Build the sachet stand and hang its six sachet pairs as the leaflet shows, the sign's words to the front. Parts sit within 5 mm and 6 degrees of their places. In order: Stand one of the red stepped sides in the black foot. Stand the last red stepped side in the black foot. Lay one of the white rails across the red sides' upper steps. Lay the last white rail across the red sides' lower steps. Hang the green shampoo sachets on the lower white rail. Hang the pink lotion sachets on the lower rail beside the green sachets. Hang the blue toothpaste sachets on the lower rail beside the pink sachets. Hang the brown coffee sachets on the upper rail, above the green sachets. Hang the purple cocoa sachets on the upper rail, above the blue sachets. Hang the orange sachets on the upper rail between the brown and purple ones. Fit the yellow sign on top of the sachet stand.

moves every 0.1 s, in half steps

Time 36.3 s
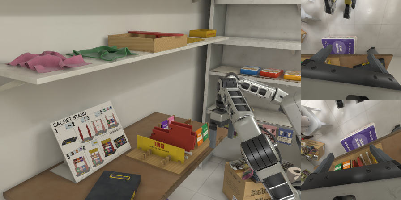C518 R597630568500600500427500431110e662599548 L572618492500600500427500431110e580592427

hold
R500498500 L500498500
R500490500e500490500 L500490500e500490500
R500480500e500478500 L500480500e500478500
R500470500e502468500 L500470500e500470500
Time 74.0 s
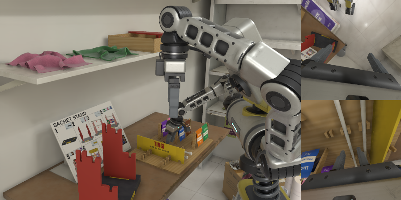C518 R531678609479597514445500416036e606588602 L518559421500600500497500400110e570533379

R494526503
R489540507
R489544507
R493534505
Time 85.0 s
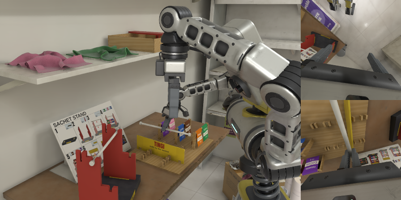C518 R522650595467594496460482410009e611583600 L518559420500600500497500400110e570533380

R487398443516442504500
R483420430518434504500
R474440417518430506500
R468456413517430508500
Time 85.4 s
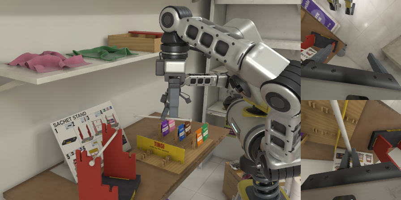C518 R518631580466594492507494400009e607585601 L518559421500600500497500400110e570533380

R465472406519430508500
R459484400519432510500
R452492393519432512500
R447500386519432512500
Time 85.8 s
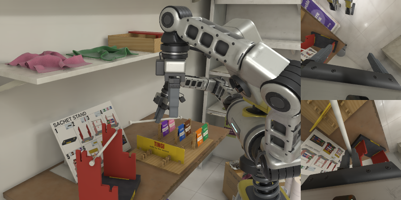C518 R510627558465593487557510418009e588595603 L518559421500600500497500400110e570533380

R443506382519436512500e370552473
R441514382517442512500e373542460
R439520384515448511500
R439526386513454509500
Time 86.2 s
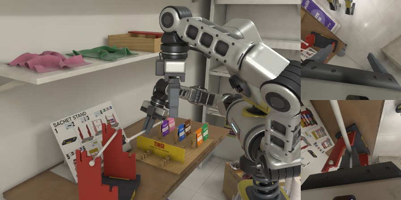C518 R497630533464592483585525454009e560605594 L518559420500600500497500400110e570533380

R436532387511460509500
R434538391511466509500
R435546399507474507500
R437556408503484506500
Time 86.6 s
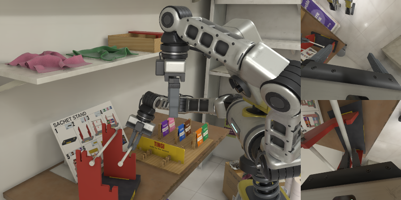C518 R483638509463591482592533481009e540611577 L518559420500600500497500400110e570533380

R449560429
R464556456498504500500
R480540480498506500500
R493518493498504500500
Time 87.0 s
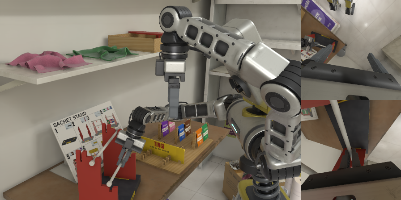C518 R474649498462591482592534482009e534616566 L518559420500600500497500400110e570533380

hold
hold
R500504502
R500510502
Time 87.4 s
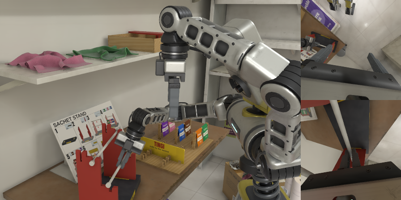C518 R474650497462591481592534481009e534617566 L518559421500600500497500400110e570533380

R502520502
R500528502
R500532500
R500532500
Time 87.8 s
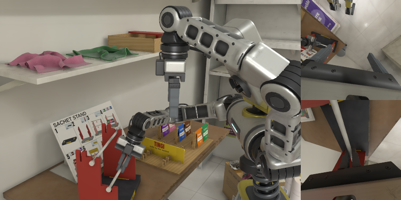C518 R475655498463591481592534481009e535619567 L518559421500600500497500400110e570533380

R498522502
hold
hold
R500500500500500500500
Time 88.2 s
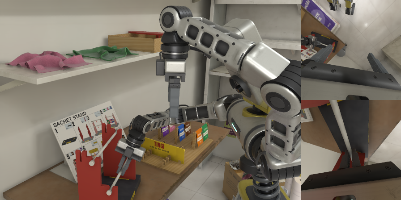C518 R475658498462591481592534481009e535620567 L518559421500600500497500400110e570533380

hold
hold
hold
R500500500500500500523
hold
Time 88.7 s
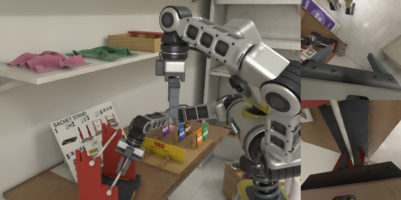C518 R474658498462591481592534481030e535620567 L518559421500600500497500400110e570533380

hold
hold
R504492502
R511472507
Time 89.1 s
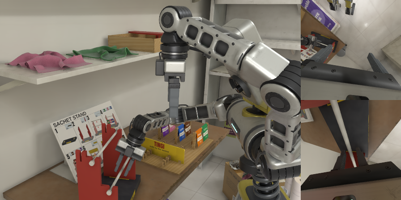C518 R475657498462591481592534481032e536620567 L518559421500600500497500400110e570533380

R521456516500502500500
R527456529
R536464548498502496500
R549474577497506492500
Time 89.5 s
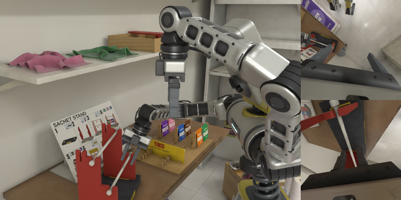C518 R482647507464591481592532479032e539616574 L518559420500600500497500400110e570533380

R557482600497508492500
R562486612499508492500
R563492615499506492500
R561496616497506492500
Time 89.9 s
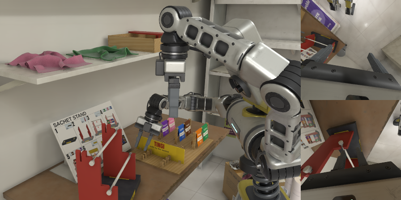C518 R494645528467593481593527474032e558612591 L518559421500600500497500400110e570533380

R561498616497508490500
R563500615499508490500
R563502615499508492500
R565504615499508492500
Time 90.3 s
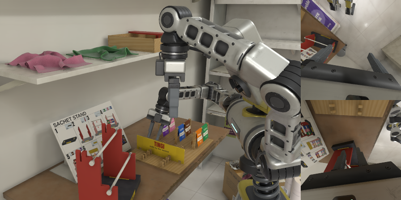C518 R507645553472594481592521468032e584599602 L518559421500600500497500400110e570533380

R568506613499508492500
R568508613499508492500e597432493
R570508613499508492500
R572510609499508492500
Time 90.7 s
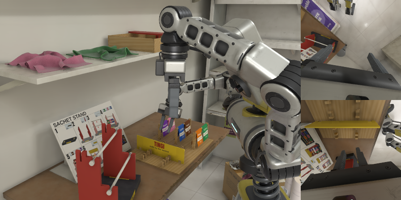C518 R524646581477595481591514461032e606584601 L518559421500600500497500400110e570533380

R576512608501508492500
R576512606501508492500
R580514604499508492500
R583516602499506492500
